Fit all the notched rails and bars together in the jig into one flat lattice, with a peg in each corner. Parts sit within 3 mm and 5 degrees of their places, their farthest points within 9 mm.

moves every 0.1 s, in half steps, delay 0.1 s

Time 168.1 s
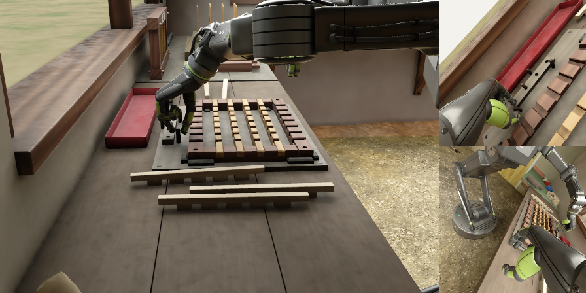C521 R553573600501600500504500400043t515518624i524575625m507576625r490540566l479539559e620522608 L477584502503600501596498471004t515467624i515439625m506456574r490460566l479461559e524521421

Lt501493498i501506498m500500498r500500498l500500498
Lt500499500i500501500m500500499r500500501l501500500
Lt500495499i500504499m500500499r500500499l500500499
Lt500492498i501508498m500500497r500500497l500500498
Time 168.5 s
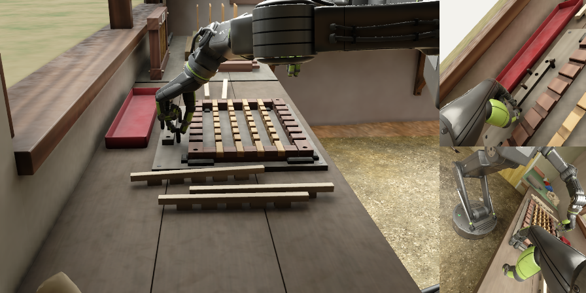C521 R553573600501600500504500400043t515518624i524575625m507576625r490540566l479539559e620522608 L477584502503600501596498471000t515464624i516441625m506456573r490460565l479461559e524521421

Lt501490497i502510497r500500497l501500497
Lm500500497r500500497
Lt501490497m500500497r500500497l501499498
L501496498i501509497m500500497l500500498
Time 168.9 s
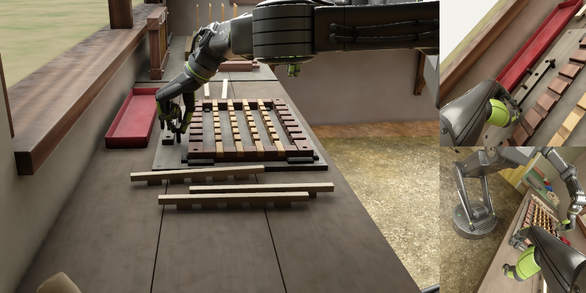C521 R553573600501600500504500400043t515518624i524575625m507576625r490540566l479539559e620522608 L477584502503600501596498471000t515463624i517443625m506456570r490460562l479461556e524521421

L501484498m500500497r500500497l500500498
L501468494m500500497r500499497l500500498
L508446479e502466482
L515434460t501491497m500500497l500499498
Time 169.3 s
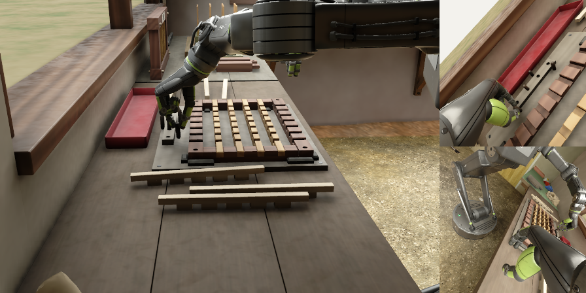C521 R553573600501600500505500400043t515518624i524575625m507576625r490540566l479539559e620522608 L477580501503600501596498471000t515463624i516443625m506456566r490460558l479460553e524520421

L528450433m500500497r499499498
L537476410
L538498408
L534510420m500499499r500498499l500499499
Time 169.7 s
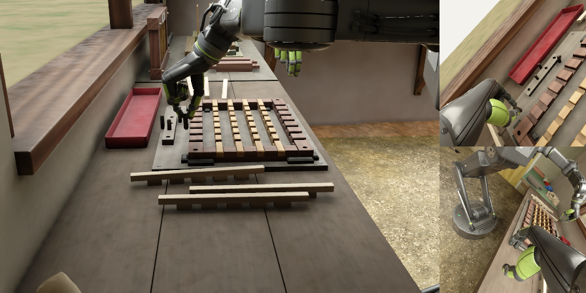C521 R553573600501600500504500400043t515518624i524575625m507576625r490540566l479539559e620523608 L483572486502600501596499471000t515463624i516443625m507456563r490459557l478459552e526514406

L524520447500500500500
L514522471
L506512487
L501504494
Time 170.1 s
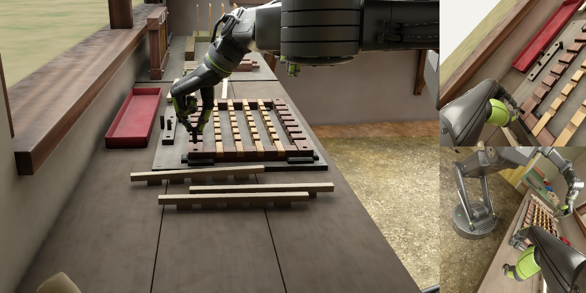C521 R553573600501600500505500400043t515518624i524575625m507576625r490540566l479539559e620523608 L487575476501600501596499471000t515463624i516443625m507455563r490457556l478458551e530516394

hold
hold
hold
L503504499
L503512499
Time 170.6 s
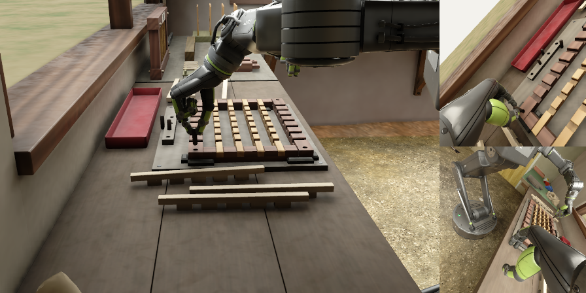C521 R553573600501600500505500400043t515518624i524575625m507576625r490540566l479539559e620523608 L487576476502600501596499471000t515463624i516443625m507455563r490457556l478458551e530516394

L502514497e499502502
L502508497e499498502
L501504498
L501506498
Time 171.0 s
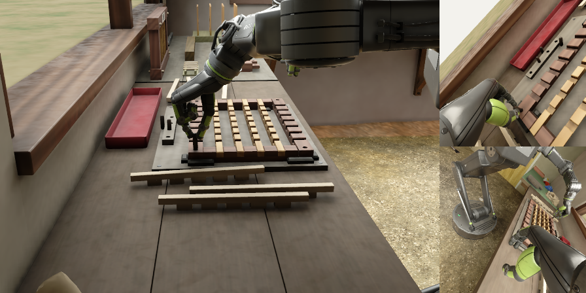C521 R553573600501600500504500400043t515518624i524575625m507576625r490540566l479539559e620522608 L488578476502600501596499471000t515463624i516443625m507455563r490457556l478458551e530517394

L501504498
L502504497
hold
hold
hold
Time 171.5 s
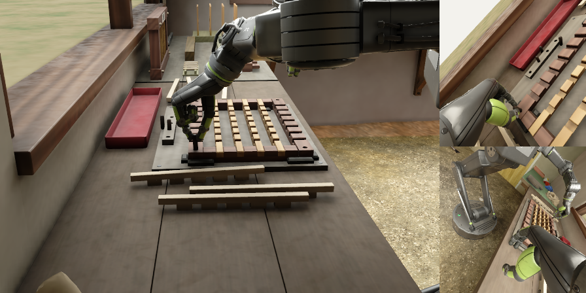C521 R553573600501600500505500400043t515518624i524575625m507576625r490540566l479539559e620522608 L488579476501600501596499471000t515463624i516443625m507455563r490457556l478458551e530517394

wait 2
L502500497t501495499i501505499
L501496498t500501500i500501500
Lt500502500i500498500
Lt500503500i500497500
L504496498
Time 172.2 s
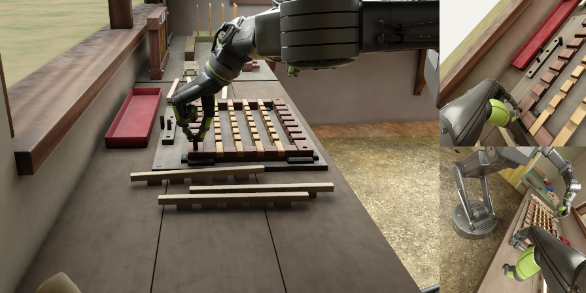C521 R553573600501600500505500400043t515518624i524575625m507576625r490540566l479539559e620522608 L488579476502600501596499471001t515465624i516442625m507455563r490457556l478458551e530517394

L504494498
L499486497t500502500i499499500m500501504r500501504l500501503
L498480499t500503500i499499500
L498476499i499498500m500501508r500502507l501502506
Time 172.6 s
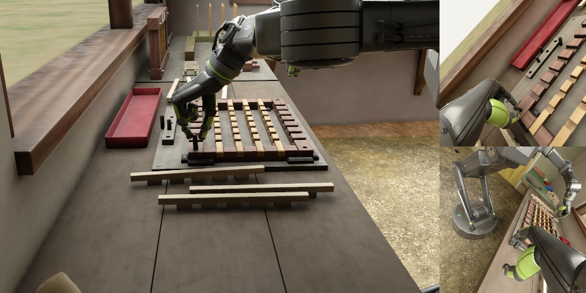C521 R553573600501600500504500400043t515518624i524575625m507576625r490540566l479539559e620522608 L488578476502600501596499471004t515466624i516439625m507455563r490457557l478459551e530517394

L501478498i500499500m500500505
Lr500499503l500500503
L501494498m500500502r500500502l500500502
Lm499500502r500500502l500500502
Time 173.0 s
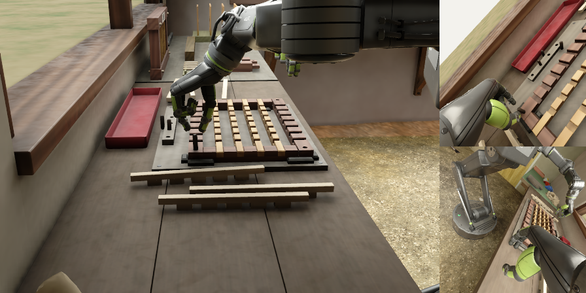C521 R553573600501600500504500400043t515518624i524575625m507576625r490540566l479539559e620522608 L488574476502600501596499471007t515469624i515437625m507456570r490459563l479461557e530515394

L501498498r500501503
Lm500500502r500501501
Lm500500502r500501501
Lt500496500i500505500m500500502
hold
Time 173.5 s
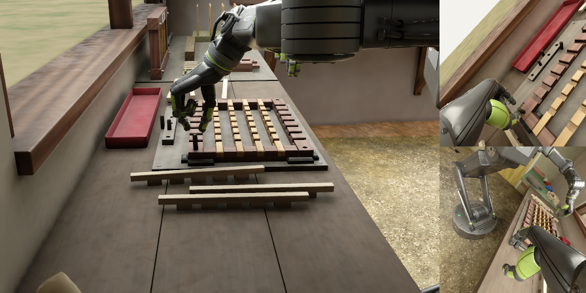C521 R553573600501600500504500400043t515518624i524575625m507576625r490540566l479539559e620522608 L487574476502600501596499471007t515469624i516437625m506456573r490460566l478461559e530515394

Li500505500
Lt500497500i501505500
Lt500497500i501505500
Lt500497500i501505500
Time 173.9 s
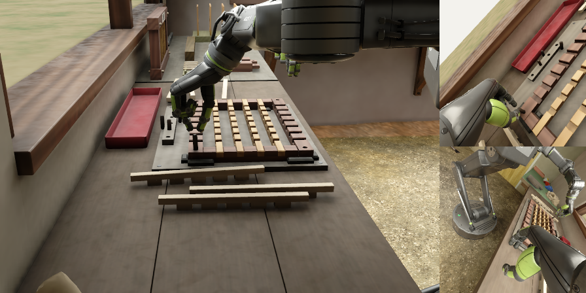C521 R553573600501600500505500400043t515518624i524575625m507576625r490540566l479539559e620522608 L487574476502600501596499471000t515464624i516444626m506456574r490460566l478461559e530515394

Lt500496500i501505499
hold
Lt500496501i500502500
Lt500496500
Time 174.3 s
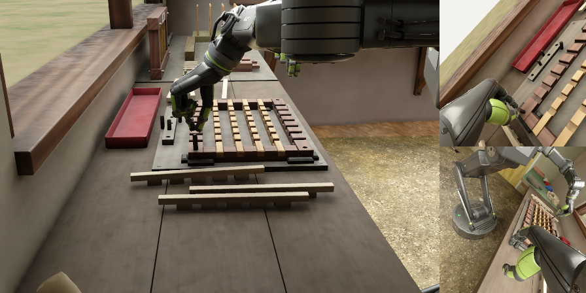C521 R553573600501600500505500400043t515518624i524575625m507576625r490540566l479539559e620522608 L487574476502600501596499471000t515461624i517448625m506456574r490460566l478461559e530515394

Lt500497499i500503499
L501500498t500492497i501509497m500500498r500500498l501500499
L501504498t500495498i501506498m500500497r500500497l501500498
L501510498m500500497r500500497l501500497
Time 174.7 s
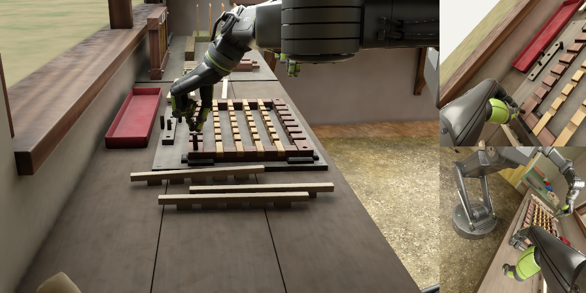C521 R553573600501600500504500400043t515518624i524575625m507576625r490540566l479539559e620522608 L487574476502600501596499471000t515460624i517449626m506456573r490460565l479461559e530515394

L502514497m500500497r500500497
L503514495m500500497r500499498l500499498
L504518493t501493498i501507498
L504530493t501492497i501508497r500499499
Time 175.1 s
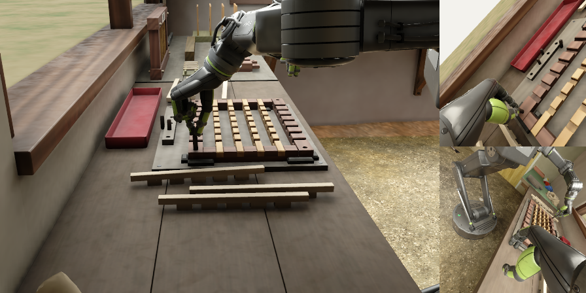C521 R553573600501600500504500400043t515518624i524575625m507576625r490540566l479539559e620522608 L487576476501600501596499470000t515460624i517449625m506456569r490460562l479460556e530517394

L504532493m500500499r500499498l500500499
L504528493498500496500
L504522493m500500499
hold
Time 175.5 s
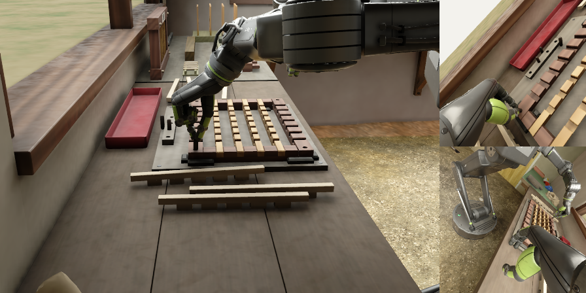C521 R553573600501600500505500400043t515518624i524575625m507576625r490540566l479539559e620522608 L488579476501600501596499470000t514461624i517450625m506456568r490459560l479460555e530518394

hold
L503514492
L504512490
L503520492
L504526493e497506501
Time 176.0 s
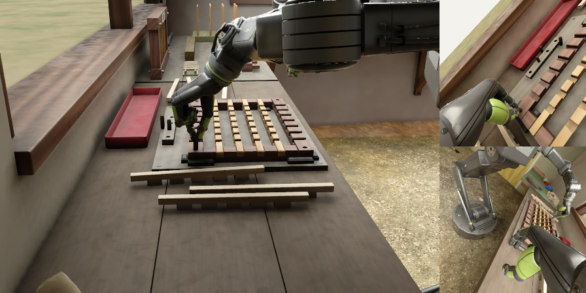C521 R553573600501600500505500400043t515518624i524575625m507576625r490540566l479539559e619522608 L488579476502600501596499470000t515461624i517450625m506456568r490459560l479460554e530518394

L504530493e498506503
L504530493e499508502
hold
L505522492
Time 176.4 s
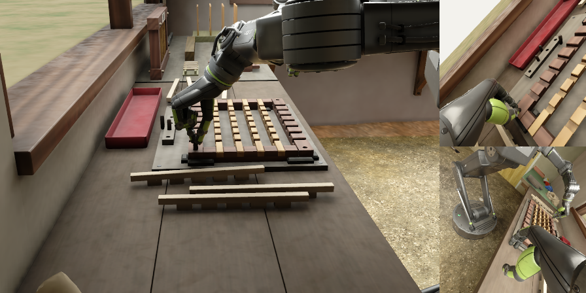C521 R554573600501600500504500400043t515518624i524575625m507576625r490540566l479539559e619523608 L487581476501600502596499470000t514461624i517450625m506456568r490459560l479460554e530518394

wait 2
Ri500501500m500499500
Rt500493501i498509502m499491497
Rt500482501i495520501m498475479
Rt500474500i493525499m499470459
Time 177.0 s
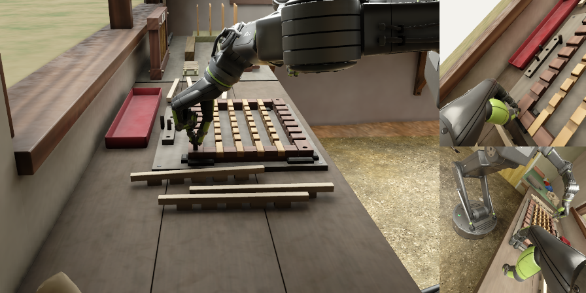C521 R553573600501600500504500400044t515517625i523578626m506573625r490540566l479539559e619523608 L487581476501600502596499470000t514461624i517450625m506456568r490459560l479460554e530518394

Rt500477498i494520497m501479459
Ri496511497m501493475
Rm501498491
Rm500500494
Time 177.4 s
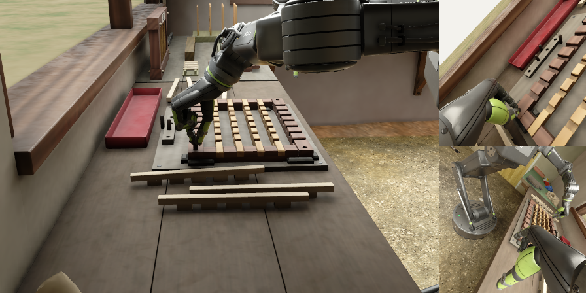C521 R553573600501600500505500400069t515490624i516604624m506543580r490540566l479539559e619523608 L487581476501600502596499470000t514461624i517450625m506456568r490459560l479460554e530518394

Lt501492497i501506498
R494498494500502500500t500515501i499488501 L505514492m500500501r500500501
R487498487500506500500t500516501m500500499 L504502490t501491498i501507498m500500502l500500501
R471498475500512500500t500514501i500487501 L502486478498500499500r500500502l500501502
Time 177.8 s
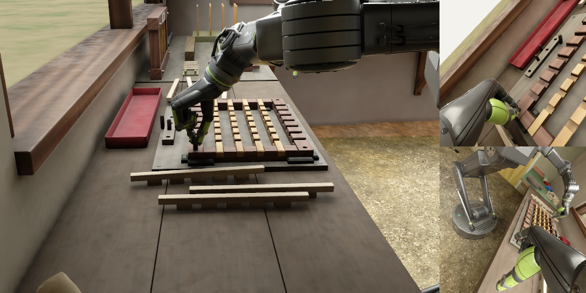C521 R553573600501600500504500400067t515491624i515602625m506543575r490540566l479539559e619523608 L488581476501600502596499470000t514461624i517450625m506456568r490459560l479460554e530518394

R450496459500520500500t500511500i500488500 L500464458500500500500m500500502
R435496445502526501500t500513500i500488500 L498456435502500501500t501491497i501508497
R425498439502532501500t500513500i500489500e460496489 L496468412t502490497i502509497
R420500436499534502500t500511500i500488500 L497488399t502488496i502511496
